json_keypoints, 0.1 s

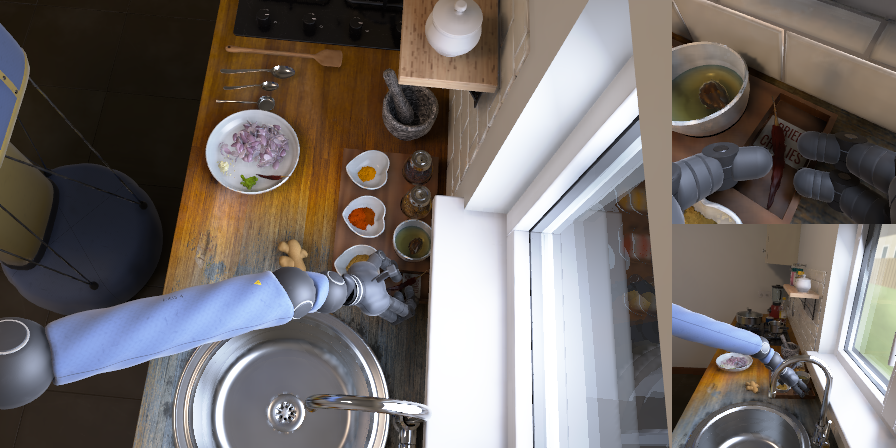R 1084 -294 940, 60 30 -74, 44 -90 -1, 17, tips 0 -21 159, 15 19 161, -15 19 160. Base. Camera 944 -640 2214, -1 35 -94, 100 9 2
{"arm": {"points": [1011.5, -329.9, 1028.6, 1075.9, -277.2, 940.3, 1092.1, -310.3, 940.0], "thumb": [0.0, -20.5, 158.8], "index": [15.2, 19.2, 160.5], "middle": [-15.2, 18.6, 159.8]}, "base": [0.0, 0.0, 0.000]}

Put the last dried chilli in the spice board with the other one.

{"arm": {"points": [1010.2, -329.0, 1038.5, 1074.4, -275.9, 950.2, 1091.0, -309.8, 949.9], "thumb": [0.0, -21.0, 158.8], "index": [15.2, 19.3, 160.5], "middle": [-15.2, 19.6, 160.8]}}
